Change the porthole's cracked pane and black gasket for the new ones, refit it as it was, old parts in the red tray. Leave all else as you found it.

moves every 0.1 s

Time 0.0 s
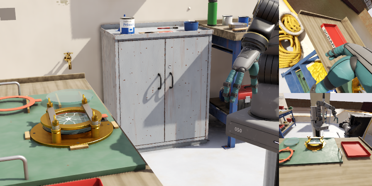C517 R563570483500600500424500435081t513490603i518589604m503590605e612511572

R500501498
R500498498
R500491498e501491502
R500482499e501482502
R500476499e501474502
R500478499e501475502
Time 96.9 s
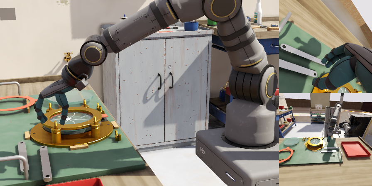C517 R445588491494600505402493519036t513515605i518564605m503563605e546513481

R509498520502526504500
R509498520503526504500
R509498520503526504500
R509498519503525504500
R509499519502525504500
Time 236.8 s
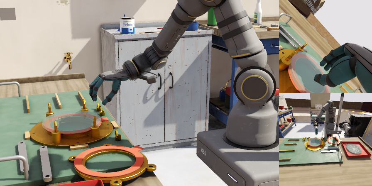C517 R470589537458589485415455473020t513523605i518555605m503556605e552508511

R482486484509501476500
R481488482509501476500
R479491480508500477500
R480493480508501478500
R486496486506501484500
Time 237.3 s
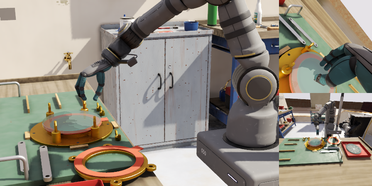C517 R463585530489599495406488469020t513523605i518555605m503556605e552507506

R493497492
hold
R501499498
hold
hold
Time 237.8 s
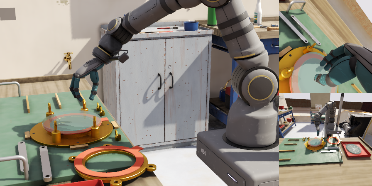C517 R461585529497600499405497470020t513523605i518555605m503556605e550508504

R511502508497500507500t500498500i500503500m500502500
R520505517495500514500t500495500i500505500m500505500
R528507525494500520500
R531508528493500523500
R531508528493500524500
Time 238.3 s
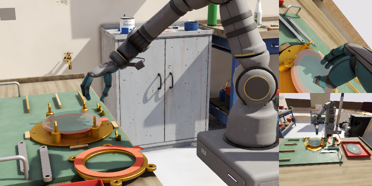C517 R469587535477597491408475471029t512519605i518560605m503560605e555506508

R530509528493500525500
R526512525493501525500
R521517520493501525500
R515522514493501525500e466521525
R510526509493500525500
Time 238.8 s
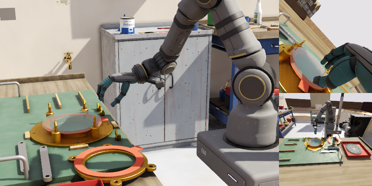C517 R476593543446582482422443475030t512518605i518560605m503560605e550510516

R507528505493500524500
R505529502493501523500
R503524500494501519500
R500518499496501514500
R497510498
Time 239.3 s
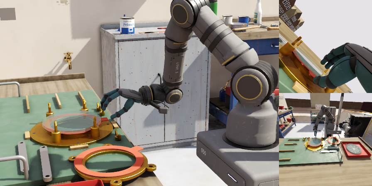C517 R476602544426563477439423481030t512518605i518560605m503560605e536523527

R495504497499500504500
R495501497
R496499498
R497499498
R499499499
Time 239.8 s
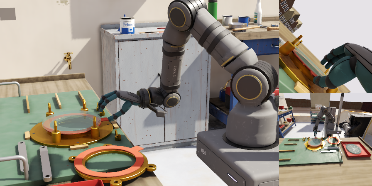C517 R474603544425562476441421482030t512518605i518560605m503560605e535525528

R503499500
R507497501500500499500
R508490501501500495500
R505481500503500491500
R501473497505500486500
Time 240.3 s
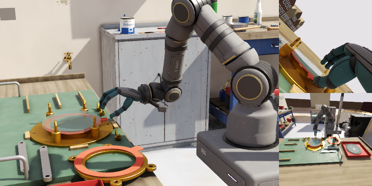C517 R476601544428565477438424481030t512518605i518560605m503560605e537522527

R497470494506500482500
R494472490506501479500
R491476486506503477500
R489481483506505477500
R487484480506505476500
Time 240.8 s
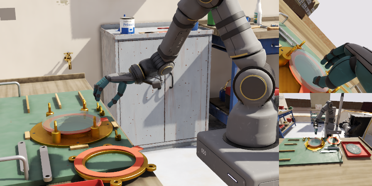C517 R473591540451586484417449477030t512518605i518560605m503560605e550509514

R485486478506506476500
R485487478507506476500
R484488477507506477500
R484488477507505477500
R483488478506505477500
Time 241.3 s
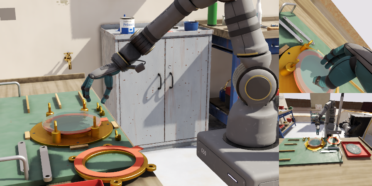C517 R467587531482598494404481480030t512518605i518560605m503560605e558505507

R484488480506506479500
R489491486505505485500
R495495492
hold
hold
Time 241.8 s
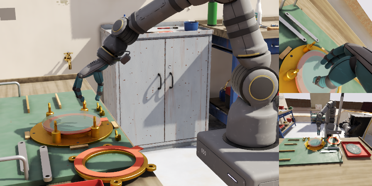C517 R464585527498600500401498484030t512518605i518560605m503560605e556506504

hold
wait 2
Rt500497500i499505501m500497498
Rt500489501i498514502m501486489
Rt500479500i496523500m501478474
Rt501476498i496523497m502480466
